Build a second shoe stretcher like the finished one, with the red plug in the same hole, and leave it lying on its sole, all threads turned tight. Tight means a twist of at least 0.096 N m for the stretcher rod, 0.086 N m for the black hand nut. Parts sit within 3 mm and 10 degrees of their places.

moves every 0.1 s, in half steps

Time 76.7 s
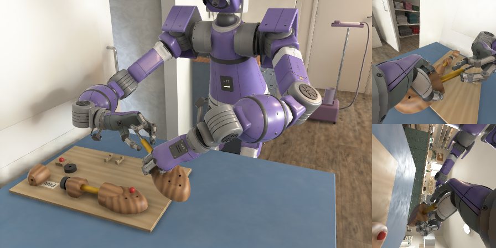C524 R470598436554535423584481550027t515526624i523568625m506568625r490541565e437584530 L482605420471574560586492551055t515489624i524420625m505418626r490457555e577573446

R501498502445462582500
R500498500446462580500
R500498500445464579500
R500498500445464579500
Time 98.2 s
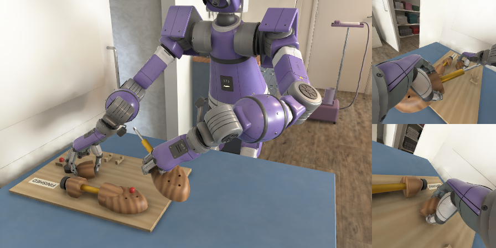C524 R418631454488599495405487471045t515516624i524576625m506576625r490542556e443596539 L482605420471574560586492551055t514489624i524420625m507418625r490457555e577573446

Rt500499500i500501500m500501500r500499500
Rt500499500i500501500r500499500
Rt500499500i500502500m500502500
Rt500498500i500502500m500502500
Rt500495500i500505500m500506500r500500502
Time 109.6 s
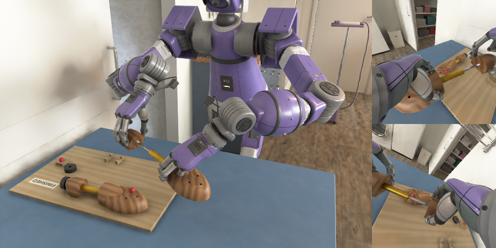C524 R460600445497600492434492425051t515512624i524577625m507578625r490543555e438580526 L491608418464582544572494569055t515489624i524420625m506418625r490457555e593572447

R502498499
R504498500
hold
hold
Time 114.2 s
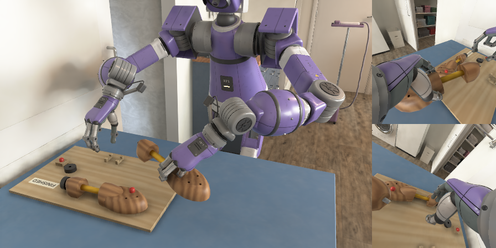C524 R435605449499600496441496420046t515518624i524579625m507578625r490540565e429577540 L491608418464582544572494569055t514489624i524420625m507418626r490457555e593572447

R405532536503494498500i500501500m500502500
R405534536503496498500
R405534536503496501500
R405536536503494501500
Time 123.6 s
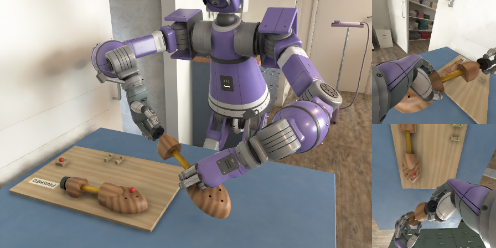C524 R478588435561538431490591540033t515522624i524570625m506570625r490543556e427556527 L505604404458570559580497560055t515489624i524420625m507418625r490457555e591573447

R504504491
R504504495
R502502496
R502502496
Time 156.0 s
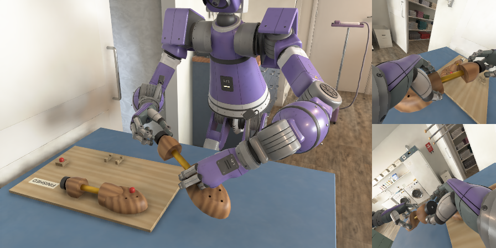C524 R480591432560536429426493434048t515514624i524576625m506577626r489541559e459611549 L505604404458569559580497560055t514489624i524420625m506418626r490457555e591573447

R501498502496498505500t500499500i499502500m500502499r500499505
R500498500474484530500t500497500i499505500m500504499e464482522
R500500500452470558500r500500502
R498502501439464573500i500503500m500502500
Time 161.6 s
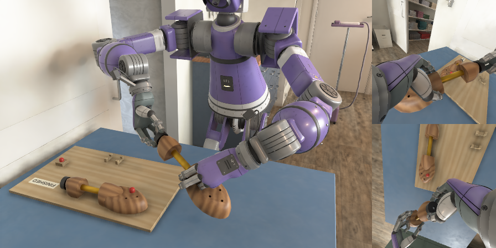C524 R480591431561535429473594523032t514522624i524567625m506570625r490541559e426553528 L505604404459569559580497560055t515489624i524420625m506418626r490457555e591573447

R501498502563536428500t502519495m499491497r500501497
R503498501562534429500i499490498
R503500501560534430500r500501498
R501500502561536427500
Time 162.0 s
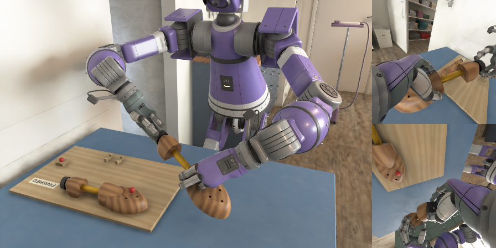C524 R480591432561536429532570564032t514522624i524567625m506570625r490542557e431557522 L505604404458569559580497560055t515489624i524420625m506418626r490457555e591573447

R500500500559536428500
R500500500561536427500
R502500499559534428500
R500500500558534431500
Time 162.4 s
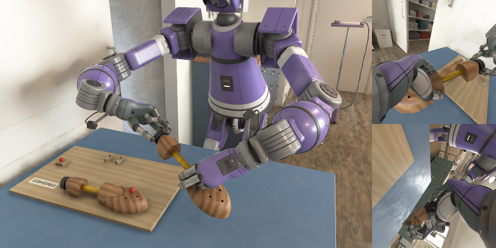C524 R480591431562535430573507568032t514522624i524567625m506570625r490542556e435565519 L505604403458569559580497560055t515489624i524420625m506418626r490457555e591573447

R500500500560536430500
R500500500560536430500
R500502500559536428500e497546537
R500502500561538427500
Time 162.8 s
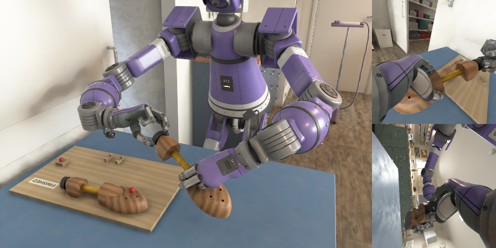C524 R480591431562535430575448540032t514522624i524567625m506570625r490542556e436575524 L505604403458569559580497560055t516489624i524420625m506418626r490457555e591573447

R501500502562536429500
R501500502560536430500 Lt505443478m500527492
R503502501560538430500
R503502501562538429500
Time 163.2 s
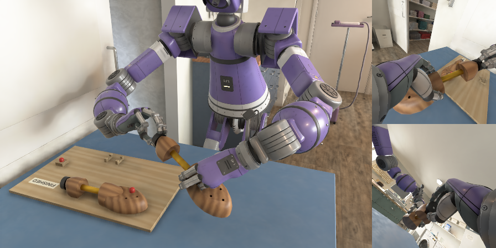C524 R480591431562535430539409488032t515522624i524567625m506570625r490542556e435585537 L505604403458569559580497560055t517489624i524420625m506418626r490457555e591573447

R501500502562536429500
R501500502562536429500
R503500501559536432500
R503502501549530443500t503518496i498490497m500491497r500501499 Lt504443478
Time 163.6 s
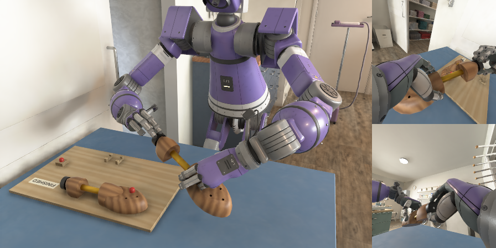C524 R480591432562535430475424440032t514522624i524567625m506570625r490542556e437594550 L505604404458569559580497560055t516489624i524420625m506418626r490457555e591573447

R503502501541524453500
R500502500536522459500t503515497i498491497m500492497
R500500500534520460500t503512498i499493498m500494498
R500500500534520460500t504514497
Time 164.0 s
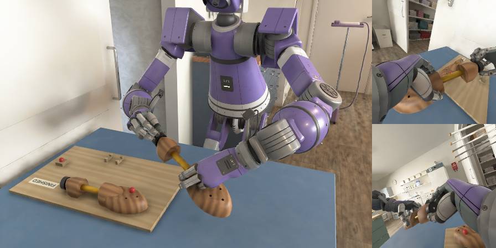C524 R480591432562535430448451430032t513521624i523566625m506570625r490543555e447604553 L505604404459570559580497560055t516489624i524420625m506418626r490457555e591573446

R500500500534522460500t505516497i499493498m500493498
R500502500537522461500t505518496i499492498m500491497e551530480
R500502500533520463500t506519496m499490497
R500500500521512477500
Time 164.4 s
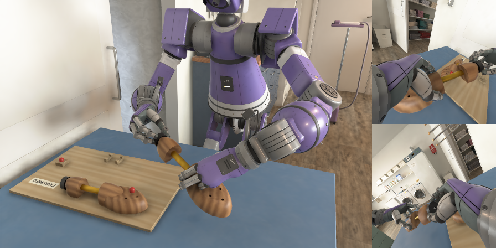C524 R480591432562535429427491432031t513522624i524565625m507570625r490543555e459611550 L505604404459570559580497560055t515489624i524420625m506418626r490457555e591573446

Lt504443478
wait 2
Rt508519496
hold
R502500499
hold
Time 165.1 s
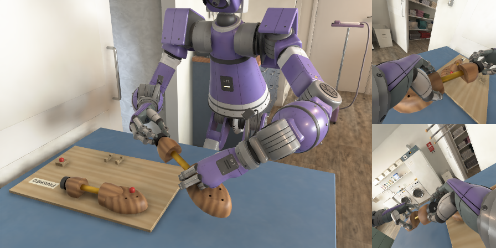C524 R480591431561535429427492432031t513522624i524565625m506570625r490543555e459611549 L505604404459570559580497560055t515489624i524420625m506418626r490457555e591573446

hold
hold
Rt505510499i499496499m500495499
Rt499500500i500499500m500499500
Rt500499500i500501500m500501500
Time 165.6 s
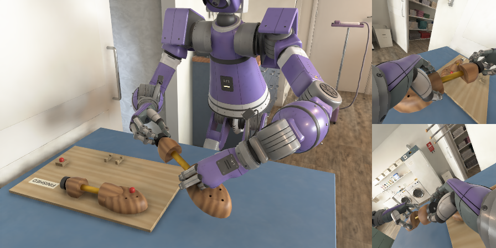C524 R480591431561535430427493432034t512520625i524565625m507571625r490543555e459611548 L505604404459570559580497560055t514489624i524420625m506418626r490457555e591573446

Rt500499500i500502500m500502500
Rt501499500i500503500m500503500
Rt500499500i500503500m500503500
Rt501494499i500511500m500508500r500498504
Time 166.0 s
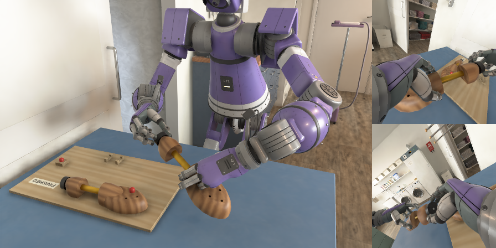C524 R480591431562535430427493432040t513517625i524569625m507574625r490543556e460611548 L505604404458569559580497560055t513489624i524420625m507418626r490457555e591573447

Rt502494499m500506500r500497506
Ri500508500r500497507
Rt502498500r500499506
R501502502502502496500t502495500i500506500m500504500r500500504
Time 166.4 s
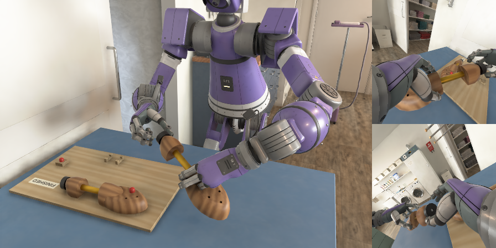C524 R480591431561535430426493433054t515510624i524579625m507579625r490540564e460611548 L505604404458569559580497560055t511489624i524420625m507417626r490457555e591573447

R501504502507504489500t501490500i500510500m500509500 Lt510444478i496532490
R500506500511506484500t500492500r500500502
R502508499513508480500t499498500
R503510501515510479500t499502500
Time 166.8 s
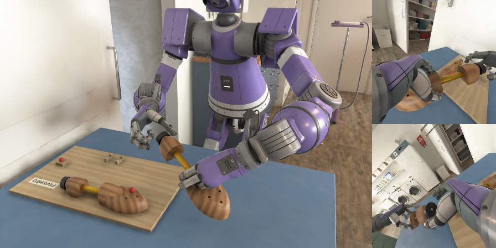C524 R481593431562533429423509437070t515503624i524588625m507588625r490540566e463612547 L505604404458569559580497560055t511489624i523420625m507417626r490457555e591573447

R503510501517510478500
R500508500515510479500
R500506500513508483500 Lt511443478m499528491
R501504502509506488500
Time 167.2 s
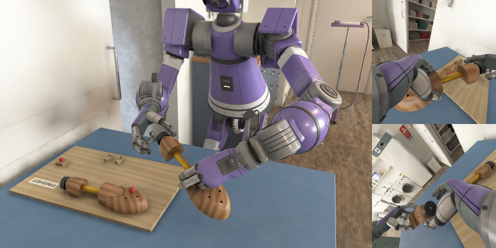C524 R481594431562532429422527444069t515504624i524588625m507588625r490540566e467613544 L505604404458569559580497560055t512489624i523420625m506418626r490457555e591573447

R502502499
hold
R500500500
hold
R503500498499500503500t500502500i500499500m500499500
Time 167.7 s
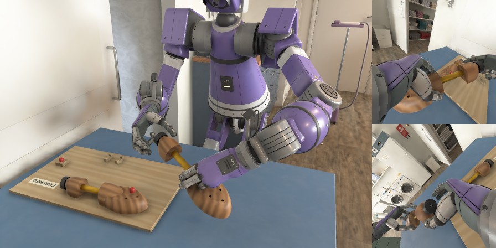C524 R481594431562532428422528444069t515504624i524588625m507588625r490540566e468614543 L505604404458569559580497560055t514489624i522420625m506418626r490457555e591573447

R512502493499500506500
R518504487499498506500t500504501i499497501e501496490
R520504483499498506500t500502500i500498500m500498500e495494489
R515506483499500506500t500501500i500499500e495494489
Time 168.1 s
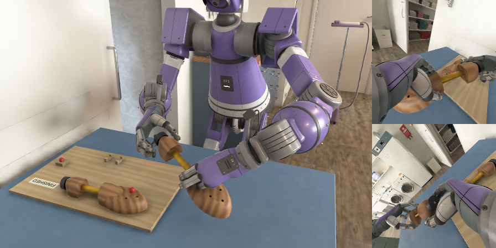C524 R484595428561534429421524444063t515508624i524585625m507587625r490540566e468613541 L505604404458569559580497560055t514489624i522420625m506418626r490457555e591573447

R515506486e495494489
R513506487e496496490
R510506489
R507504493
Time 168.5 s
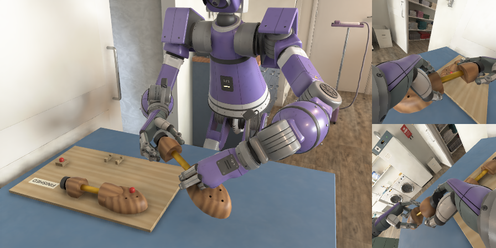C524 R487597425561534429421523444063t515508624i524586625m507586625r490540566e468612539 L505604404459569559580497560055t514489624i522420625m506418626r490457555e591573447

hold
hold
Rt500504500i500497500m500497500
R500500500t500506500i500494500m500495500
Rm500495500
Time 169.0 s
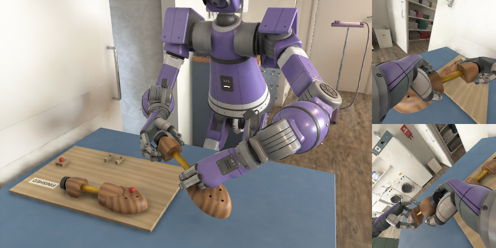C524 R487597425561534428421523444056t515512624i524582625m507582625r490540566e468612539 L505604404458569559580497560055t514489624i522420625m506418626r490457555e591573447

Rt500505500i500495500m500495500
Rt500501500i500499500m500499500
Rt500509500i499496500m500496499r500500498
Rt501518498i499492499m500493498r500500497
Rt501523497i499489499m500490498
Rr500500497
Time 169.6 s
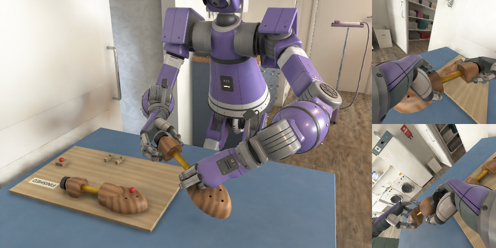C524 R487597425561534428421523444052t515514624i524580625m507581625r490540563e468612539 L505604404458569559580498560055t514489624i522420625m506418626r490457555e591573447

R498500501496498505500t501522496i499488499m499488498r500500497
R498500501490496511500
R500500500490494514500r500501497
R500500500490494514500
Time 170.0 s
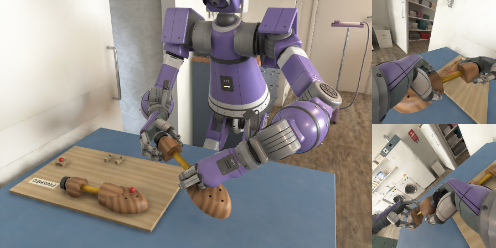C524 R487597425561534428421516440051t517514624i524580625m505580625r490540560e467612540 L505604404458569559580498560055t514489624i522420625m506418626r490457555e591573447

R500500500488494515500
R500500500490494514500t498522496m501490498r500501497
R500498500494496509500 L500498500502500499500
R498498501497498502500
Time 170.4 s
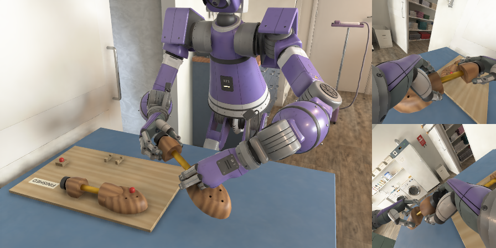C524 R487597425561535428423505437051t518514625i524580626m506580625r490542557e465612542 L505604404458569559580498560055t513489624i522420625m506418626r490457555e591573447

Rt496522496r500501499
R500500500
R500500500499498503500
R500500500494496509500
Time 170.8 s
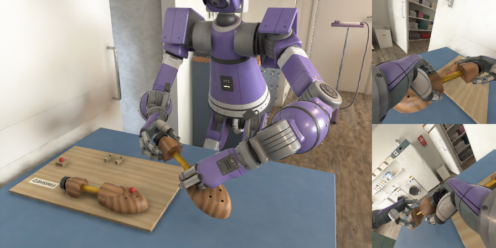C524 R487597425561534429423504436051t516514624i524580626m506580625r490543556e465612542 L505604404458569559580498560055t513489624i522420625m506418625r490457555e591573447

R500500500489494512500
R500500500488494515500
R498500501488494515500
R498500501492494510500
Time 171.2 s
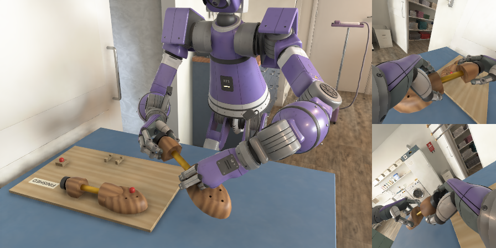C524 R487597425561534428426492433051t515514624i524580626m506580626r490543556e463612544 L505604404458569559580497560055t513489624i522420625m506418626r490457555e591573447

hold
hold
hold
R501500502508506490500
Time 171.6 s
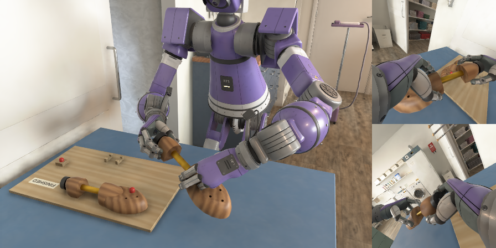C524 R487597425561535429426491433051t514514624i524580626m506581626r490543556e462611544 L505604404458569559580497560055t514489624i522420625m506418626r490457555e591573447

R501500502516510481500
R503498501518510477500
R503498501520512476500t503521496m500487497e514500482 L502496499
R502498503520512476500
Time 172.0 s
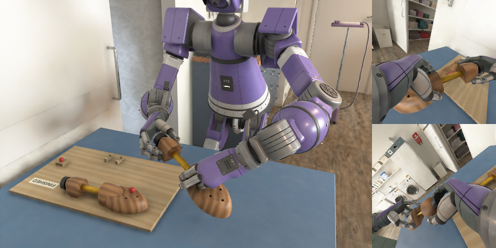C524 R487597425561534428421514440051t510515624i524580626m507581626r490543556e466612541 L505604404459569559580497560055t514490624i522420625m506418626r490457555e591573446

R502498503520510476500t506521496
R503500501520510476500e502494477
R503498501520510478500e489488479 Lt507443478i498532491
R501500502513506487500
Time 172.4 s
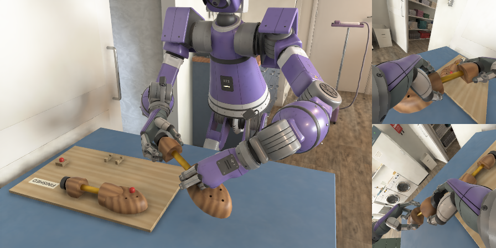C524 R487597425561534428421533449051t511515624i525580626m507581626r490543556e467611537 L505604404459569559580497559055t514490624i522420625m506418626r490457555e591573446

R501500502506502494500t507522496
hold
hold
Rt506517498i498491499m499490498
Rt502506500i499497500m500497500
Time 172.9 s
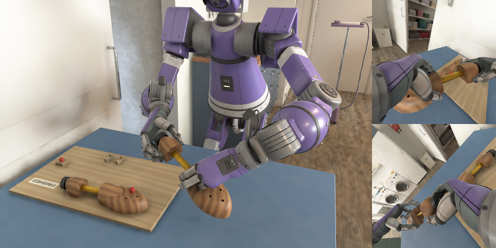C524 R487597425561534428421536450051t512514624i524580626m507581626r490543556e467611536 L505604404459569559580496559055t514490624i522420625m506418626r490457555e590573446

Rt499500500i500501500m500501500
Rt499499500
Rt500499500i500502500m500502500
Rt500498500i500502500m500502500
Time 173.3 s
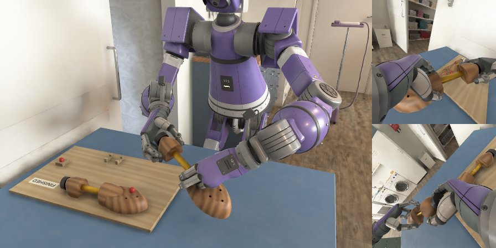C524 R488597425561534429421536450056t511512624i524582626m507584626r490543556e467611536 L505604404459569559580497560055t513489624i522420625m506418626r490457555e591573446

Rt501494500i500506500m500505500r500499502
Rt502495500i500504500r500499505
Rt503497500m499501500r500498506
Ri499500500r500498506
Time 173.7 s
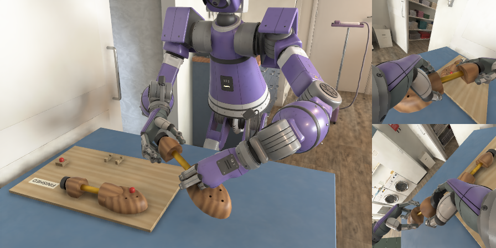C524 R488597425561534429421536450064t513508624i524586626m507587626r490541561e467611536 L505604404459569559580497560055t513489624i522420625m506418626r490457555e591573447

R498498501t502499500i499501500m499500500r500499505
R490494511
R482490521
R475486532r500500501
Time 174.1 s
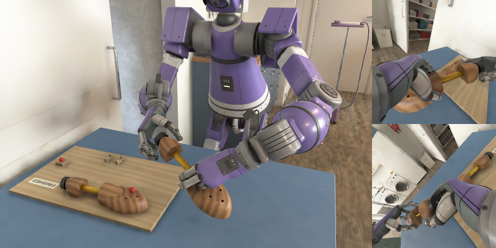C524 R485595428561534429421536450065t515507624i524587626m506587626r490540565e466611538 L505604403459569559580497560055t513489624i522420625m506418626r490457555e591573447

R469482538e467496530
R463482539501498502500
R458486538502494503500
R452498532508488509500
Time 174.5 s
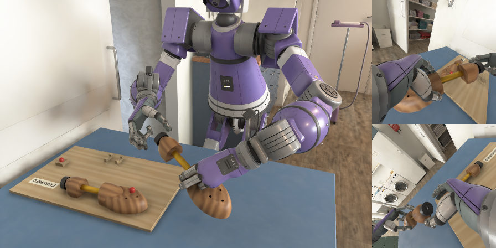C524 R476592436562537431422535448066t515507624i524587626m506587626r490540566e458609544 L505604404459569559580497560055t513489624i522420625m506418626r490457555e591573447

R443508529511482514500 L498498501
R437512527513476518500 L487502510497496499500
R436516526516474518500 L474506523493492500500
R435516524517474520500 L462508538490490499500e523506507
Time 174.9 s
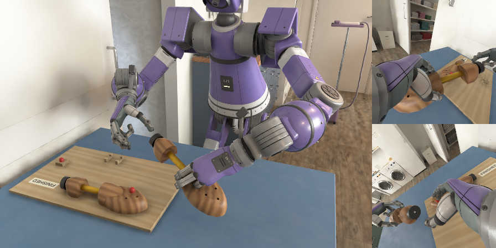C524 R463596443567552447428531439066t515507624i524587626m506587626r490540566e445601550 L501605407457572555578499563055t513489624i522420625m506418626r490457555e592574447

R435518524517472520500 L452510544487488498500
R433518525517472520500 L448510549486486497500
R433518525517474520500 L446512550486486497500
R435518524517474520500 L448510549487486498500
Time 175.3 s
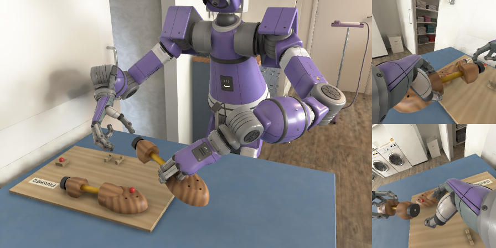C524 R448601449567567469437530429066t515507624i524587626m506587626r490540566e435591552 L489609416454578542571504570055t513489624i522420625m506418626r490457555e595575448

R438518525517474520500 L448510549487486498500
R438518525517474520500 L446510550487486498500
R438518525515472521500 L445512548486486500500
R438520522515472521500 L447512547486486500500
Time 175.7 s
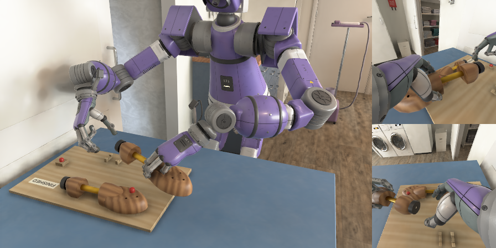C524 R436605454561578488446530421066t515507624i524587626m506587626r490540566e430584550 L479612425452582530564510576055t513489624i522420625m506418626r490457555e590579449

R439520524517474520500 L449510546487486498500
R438520525517474520500 L447512547486484497500
R438520525515474521500 L447512547486484497500e443536522
R439520524515474521500 L447512547485486498500e439532524
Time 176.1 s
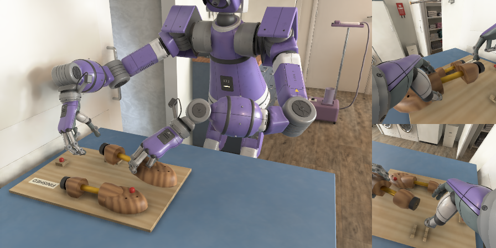C524 R420610461547587512460533415066t515507624i524587626m506587626r490540566e428578546 L465615436451586514555518582055t513489624i522420625m506418626r490457555e579587453

R444518523517476520500 L447512547486486500500e438530529
R452514518513478518500 L446512550487486498500e434530534
R464512513510484513500 L447512547486486497500e432526535
R482506509504492507500 L449514546486486497500e432522538
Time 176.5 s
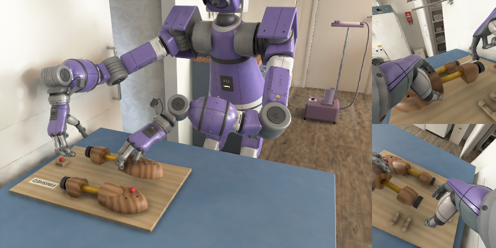C524 R410613465535590526468538413066t515507624i524587626m506587626r490540566e427574542 L453619446453588500546525585055t513490624i522420625m506418626r490457555e565593460

L452514544487488498500e437518539
R500500500501500502500 L461518536488490500500e449514536
L474524523493494500500
L489526512497498499500
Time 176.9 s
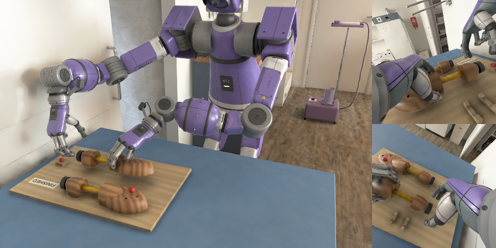C524 R410613465534590527468538413066t515507624i524587626m506587626r490540566e427573542 L446624453454588490541531586055t513490624i522420625m506418626r490457555e554597468

L498522504
L501516502
L501510502
L500504500
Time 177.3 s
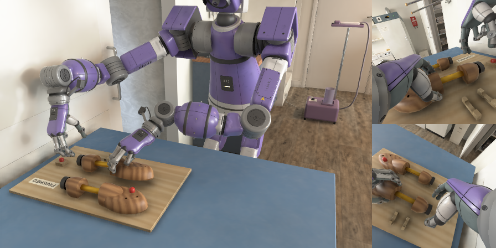C524 R410613465534590527468538413066t515507624i524587626m506587626r490540566e427573542 L445627453454588490541531586055t513490624i522420625m506418626r490457555e553598470

hold
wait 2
Rt500499500i500501500m500499499
Rt500495501i498506501m499488496 Lt509443477i499531491
Rt500489500i495513500m499469482
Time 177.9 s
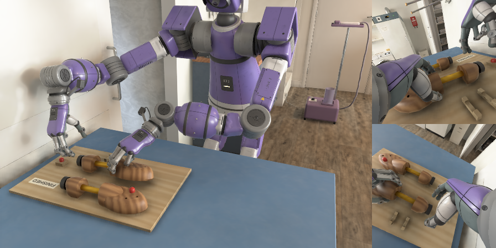C524 R410614465534590527468538413067t515505624i523589626m506584624r490540566e427573542 L445627453454588490541531586055t513490624i523420625m506418626r490457555e553598470

Rt500485499i493515498m500462464
Rt501486498i494512497m501471460
Rm501487472
hold
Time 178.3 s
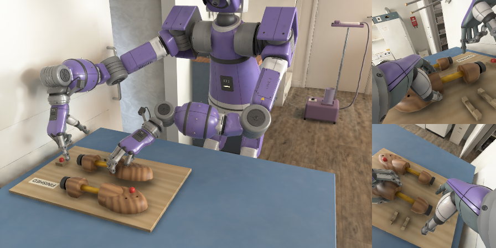C524 R410614465534590527468538413072t515488623i516605624m506544582r490540566e427573542 L445627453454588490541531586055t513490624i525420625m507418626r490457555e553598470

Rt500499500m500498493
Rm500500495
hold
hold
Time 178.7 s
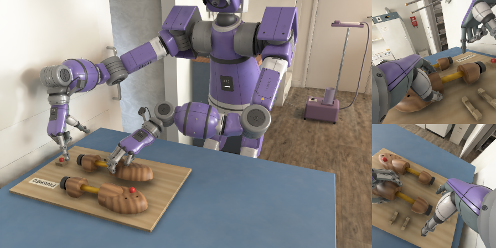C524 R410614465534590527468538413073t515487623i516606624m506543575r490540566e427573542 L445627453454588490541531586055t513490624i525420625m507418626r490457555e553598470

Lt510443477i496531491
hold
hold
hold
